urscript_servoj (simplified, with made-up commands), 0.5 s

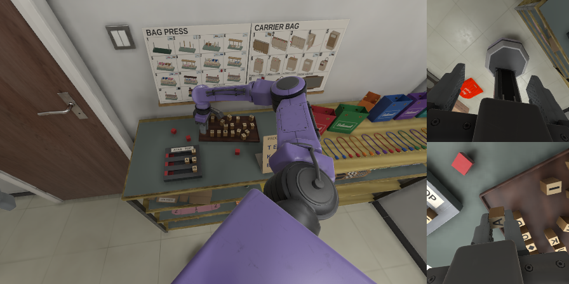R joints 101 64 59 82 -59 -82 13, 533 -436 82, 0 0 -100, 44 -90 0, 21. L joints 152 41 54 105 98 110 -166, 427 176 406, 0 0 -100, 0 -100 0, 94. Torso joints 776. Head -46 51. Camera 103 -55 686, 44 -45 -78, -72 -69 0
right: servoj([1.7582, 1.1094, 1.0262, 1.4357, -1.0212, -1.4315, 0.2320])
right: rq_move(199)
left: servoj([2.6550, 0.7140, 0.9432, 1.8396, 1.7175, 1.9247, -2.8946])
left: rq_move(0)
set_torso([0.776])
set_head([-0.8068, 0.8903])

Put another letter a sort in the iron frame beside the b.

right: servoj([1.7469, 1.1816, 1.1253, 1.6813, -1.0904, -1.5208, -0.5236])
right: rq_move(255)
